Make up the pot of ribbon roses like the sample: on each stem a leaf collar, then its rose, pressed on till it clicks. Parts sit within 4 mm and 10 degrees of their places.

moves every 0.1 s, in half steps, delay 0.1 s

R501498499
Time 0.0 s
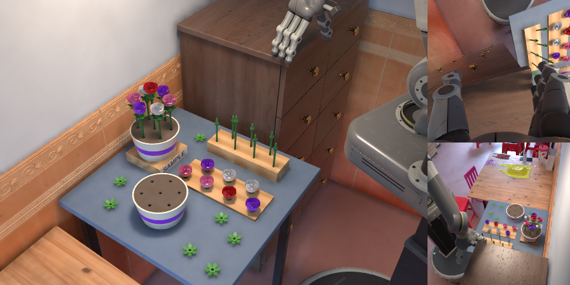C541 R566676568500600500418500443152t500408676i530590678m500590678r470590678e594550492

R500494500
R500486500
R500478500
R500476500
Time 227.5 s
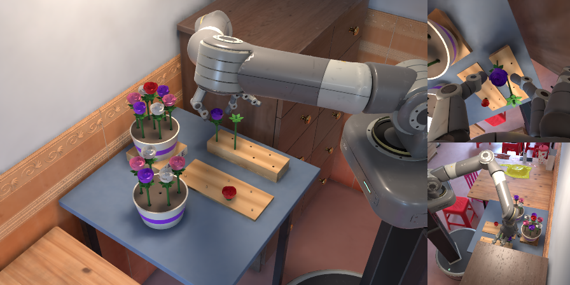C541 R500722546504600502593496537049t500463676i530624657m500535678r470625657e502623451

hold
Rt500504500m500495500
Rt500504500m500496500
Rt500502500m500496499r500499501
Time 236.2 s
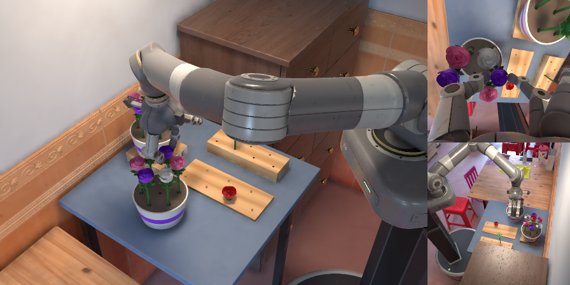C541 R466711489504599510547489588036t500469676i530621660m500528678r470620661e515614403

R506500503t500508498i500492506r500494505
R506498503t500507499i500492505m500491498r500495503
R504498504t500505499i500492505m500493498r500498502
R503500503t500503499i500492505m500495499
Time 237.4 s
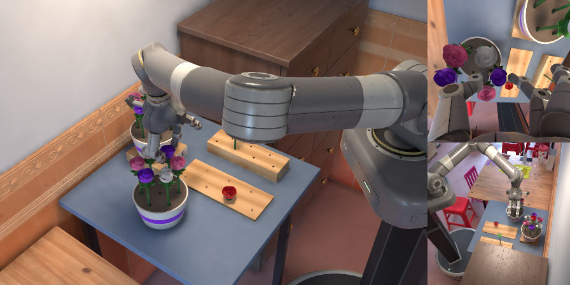C541 R467711490504599510547489588041t500466675i530610667m500531678r470610669e515613403

Ri500509494r500511491
Ri500508494m500502500r500508493
Ri500506495r500505496
Ri500504497r500505496
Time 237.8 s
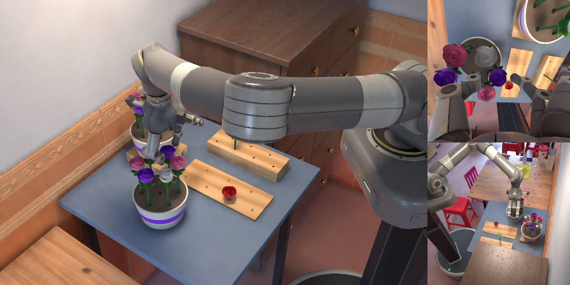C541 R467711490504599510547489588050t500462675i530622660m500536678r470619662e515613403

Ri500502498r500505496
hold
hold
R500490500
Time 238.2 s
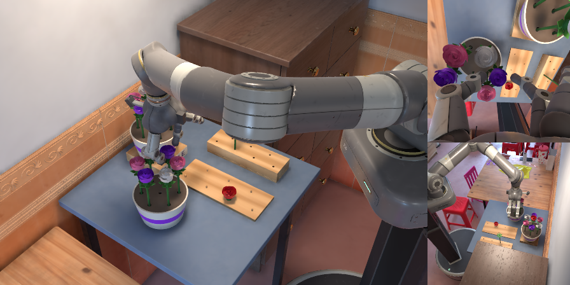C541 R467711490504599510547489588050t500462675i530624657m500536678r470624658e515613403

R500476500
R501456501
R507442499500498500500
R531438498499488501500
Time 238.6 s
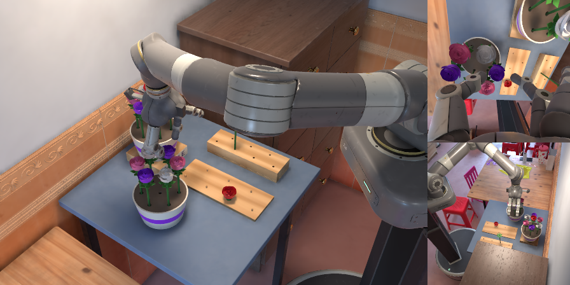C541 R468704490504599510547489588050t500462675i530624657m500536678r470624657e516610403

R559450499497478500500e532440490
R585492500494472500500e530448491
R593536501494466500500e521462497
R593558501496466498500
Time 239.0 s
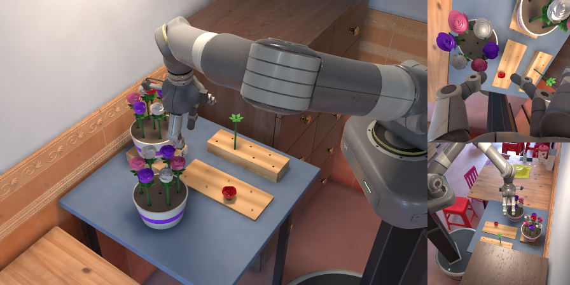C541 R482698490501600508530492595050t500462675i530624657m500536678r470624657e522598401

R589566499496468498500
R581578499497472500500
R569586501497476500500e479514522
R554592499499482499500
